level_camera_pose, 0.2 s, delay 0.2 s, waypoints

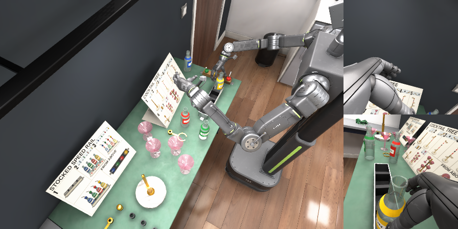R 306 1069 993, 19 89 -42, -89 -3 -46, 81, tips 13 -10 104, 18 87 105, 3 89 105, -10 89 103, -23 85 87. L 50 748 715, 21 34 92, 97 0 -22, 81, tips 13 10 103, 18 -89 104, 3 -90 105, -11 -90 102, -24 -88 86. Base. Camera 1205, -2 84 54, 100 3 0
R577767498519589458411497454081t500500500i500500500m500500500r500500500l500500500 L513687429521534592597500478081t500500500i500500500m500500500r500500500l500500500 B500500500

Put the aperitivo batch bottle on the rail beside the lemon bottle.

R573752522502583444400498494081t500498500i500502500m500501500r500502500l500502500 L511720423527546584595500469081 B500499500
